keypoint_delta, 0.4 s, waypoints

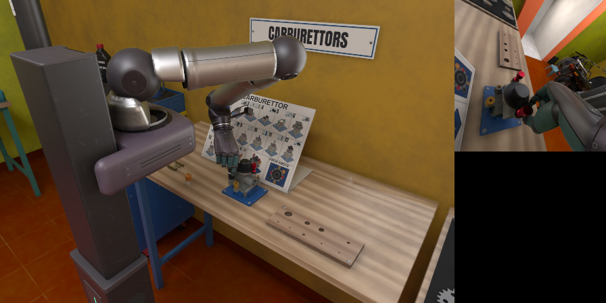R 2 562 886, 0 100 -1, 25 -1 -97, 6, tips 15 32 124, 15 62 125, 7 45 62, -10 43 56, -22 42 51. Base. Camera 657, -1 48 87, 100 2 0

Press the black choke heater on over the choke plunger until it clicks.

R501511500502499493499499505t504534485i507467483m500500500r500499500l501499501 B500500500
